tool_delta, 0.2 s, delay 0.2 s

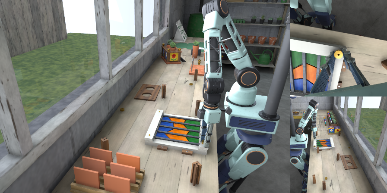R 288 642 865, -1 100 1, 18 1 -98, 26. Base. Camera 708, 0 43 90, 100 -1 0

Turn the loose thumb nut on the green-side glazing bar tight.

R502501500500500606492 B500500500
